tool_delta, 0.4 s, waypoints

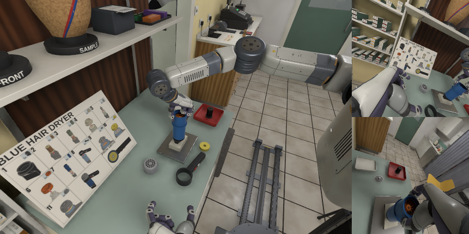R 33 499 601, 0 100 0, 87 0 50, 51, tips 16 13 124, 24 79 126, 6 79 125, -10 43 56, -22 42 51. L 3 456 200, 9 50 86, 99 0 -10, 52, tips 15 -1 124, 15 -92 125, 6 -43 75, -10 -40 66, -22 -39 59. Base. Camera 688, 2 64 77, 100 -3 0

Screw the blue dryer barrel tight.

R501500500500500518506t499495500i500504500m500504500r499500501l500500500 L500500500500500500501t500500500m499500499r500499499l500500500 B500499500
